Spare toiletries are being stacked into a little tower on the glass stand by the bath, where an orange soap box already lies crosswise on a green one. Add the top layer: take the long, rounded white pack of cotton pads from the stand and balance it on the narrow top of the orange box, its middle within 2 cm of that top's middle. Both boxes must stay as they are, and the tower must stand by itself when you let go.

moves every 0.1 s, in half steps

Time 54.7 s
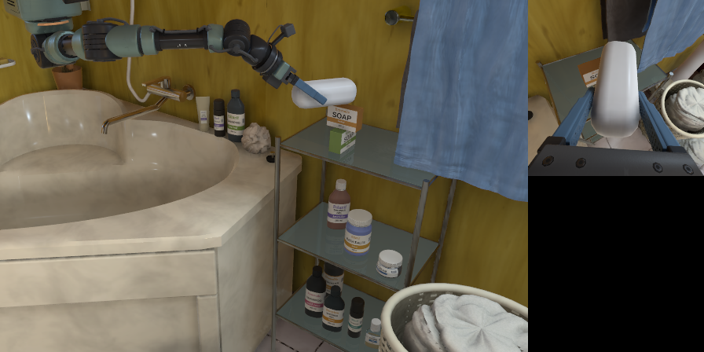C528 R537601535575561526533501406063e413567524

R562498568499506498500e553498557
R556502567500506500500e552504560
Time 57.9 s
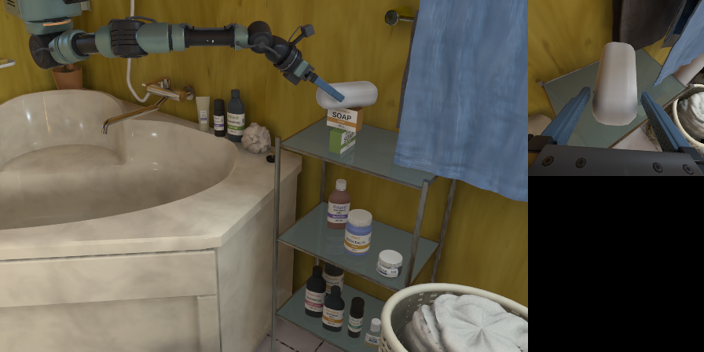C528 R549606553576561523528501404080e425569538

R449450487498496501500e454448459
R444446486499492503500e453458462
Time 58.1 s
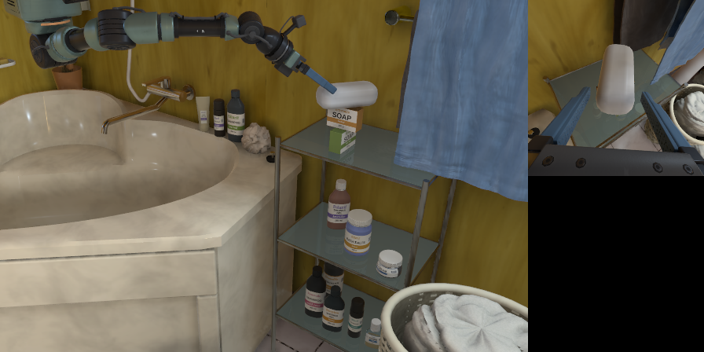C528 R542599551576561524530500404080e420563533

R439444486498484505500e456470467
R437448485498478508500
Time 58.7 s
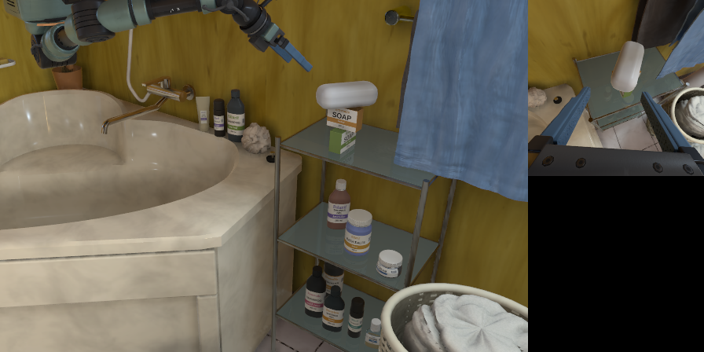C528 R525585547565567536548500412080e410556526

R489492497
R497498499499498503500
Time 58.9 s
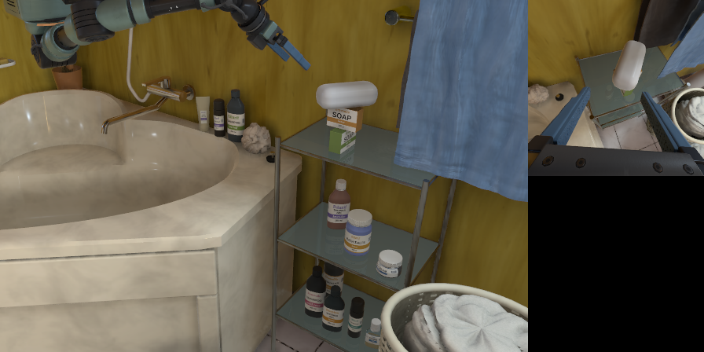C528 R523584547563568537550500413080e409556525

R500500500
R500500500500500500500
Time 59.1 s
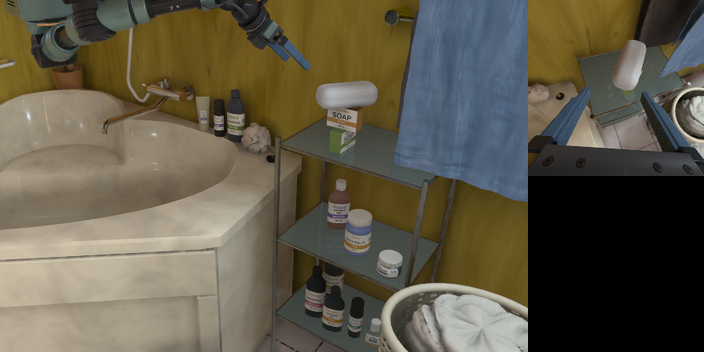C528 R523584547562569537550501414080e410556526

R500500500
hold
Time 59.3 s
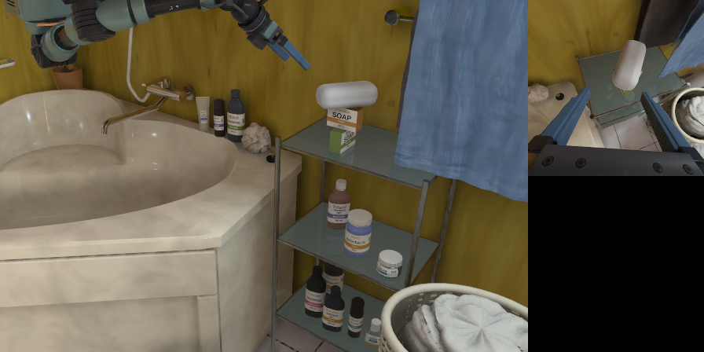C528 R523584547563569537550500414080e410556526

hold
hold
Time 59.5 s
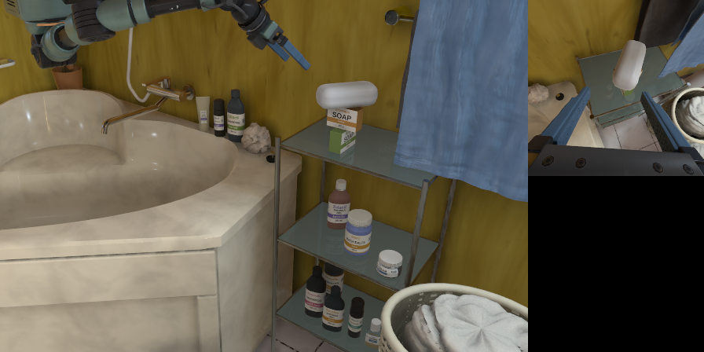C528 R523584547563569537550500414080e410556526

hold
hold
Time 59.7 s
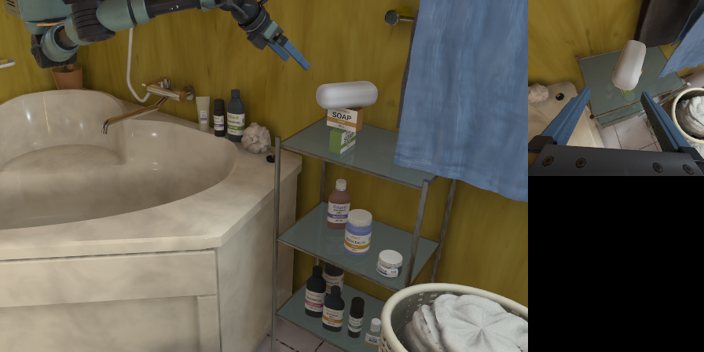C528 R523584547563569537550500414080e410556526

hold
hold
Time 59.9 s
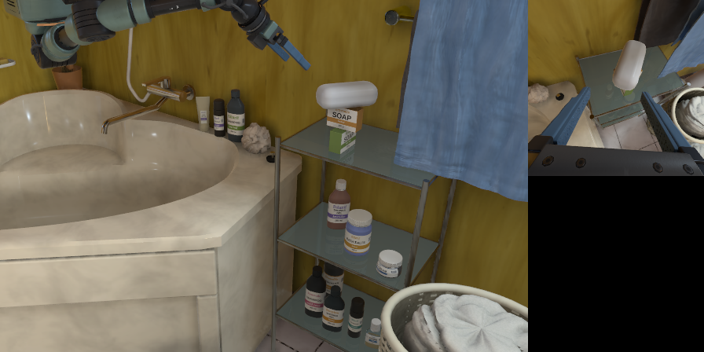C528 R523584547563569537550500414080e410556526

done
